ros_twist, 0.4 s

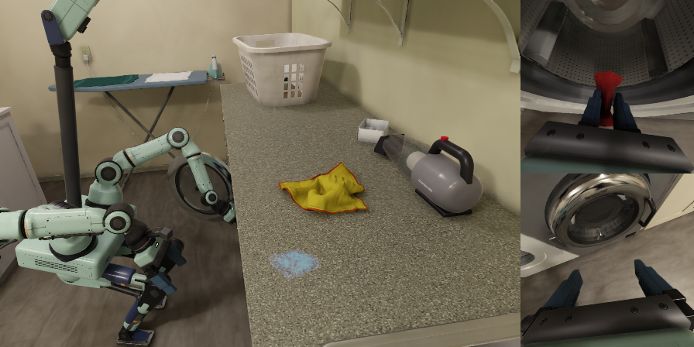R 379 -379 696, 50 0 -87, 0 -100 0, 94. L 508 212 427, 72 8 -69, 11 -99 0, 25. Camera 684 -1042 1365, -7 88 -47, 100 6 -4

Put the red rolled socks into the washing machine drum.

right_twist: {linear: {x: 0.000, y: 0.000, z: 0.000}, angular: {x: 0.00, y: 0.00, z: 0.00}}
right_gripper: {position: 0.094}
left_twist: {linear: {x: 0.169, y: 0.055, z: -0.142}, angular: {x: 0.01, y: -0.11, z: 0.00}}
left_gripper: {position: 0.015}
